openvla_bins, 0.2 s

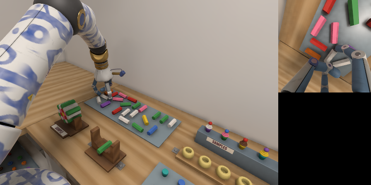R -160 4 808, 4 80 60, -58 51 -64, 58, tips 0 28 102, 36 21 146, -36 21 146. Base. Camera 1252, 7 -87 -48

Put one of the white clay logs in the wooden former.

128 130 129 128 128 128 105 128 128 128 128 128 128 128 128 128 128 128 128
